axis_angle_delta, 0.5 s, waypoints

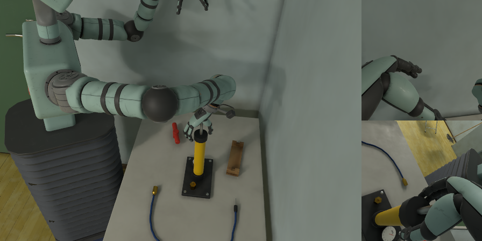R 438 -333 986, 18 -1 -98, -98 10 -18, 57, tips 13 4 104, 18 74 105, 3 74 105. L 523 -23 1300, -13 -80 -59, -94 28 -18, 81, tips 13 10 103, 18 -89 104, 3 -90 105. Base. Camera 96 -1040 1799, 26 68 -69, 94 -35 0

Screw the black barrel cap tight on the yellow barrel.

right position: 0.1 -0.2 0.0; rotation: -0.01 -0.01 1.00 62.9; thumb: 0.0 0.0 0.0; middle: 0.0 0.0 0.0
left position: 0.0 0.0 0.0; rotation: -0.78 0.62 -0.06 0.1; thumb: 0.0 0.0 0.0
base: 0.0 0.0 0.0
